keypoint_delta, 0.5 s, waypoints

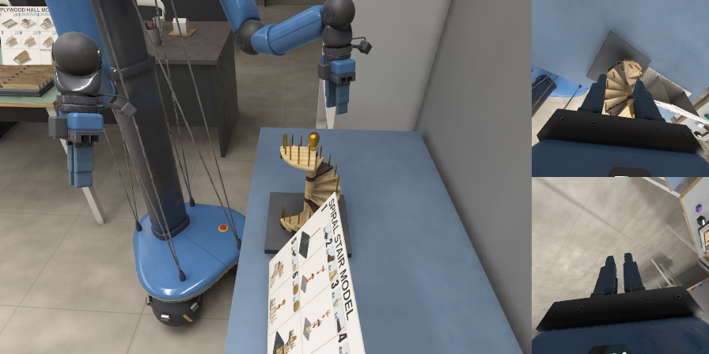R -351 425 515, -8 87 -49, 73 -28 -62, 16. L 177 456 844, 7 99 -13, 32 -15 -93, 44. Base. Camera 1544, -1 64 77, 100 2 0

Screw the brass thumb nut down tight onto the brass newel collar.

R499500500 L483525591543496518492502483 B500500500
